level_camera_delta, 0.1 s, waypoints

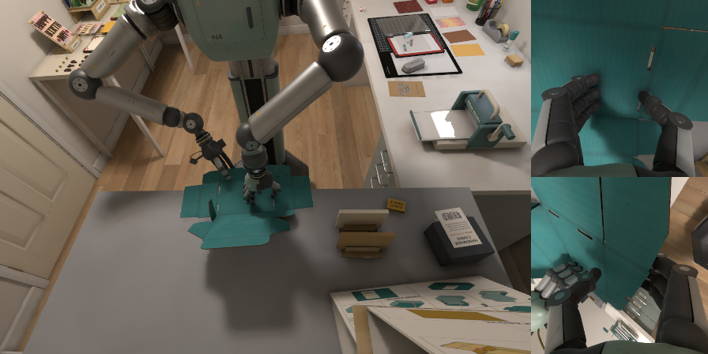R -238 842 599, 44 73 -51, -19 64 75, 54, tips 0 -37 145, 23 36 146, 0 36 146, -23 36 146. L -100 826 486, -1 100 1, 100 1 4, 55, tips 0 37 145, 23 -35 147, 0 -36 147, -23 -35 146. Base. Camera 1666, -9 82 56, 99 11 0

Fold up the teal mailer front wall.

R501500493500501500501t500500500i500500500m500500500r500500500 L501512500500500499501t500498500i500499500m500498500r500495502 B500499500
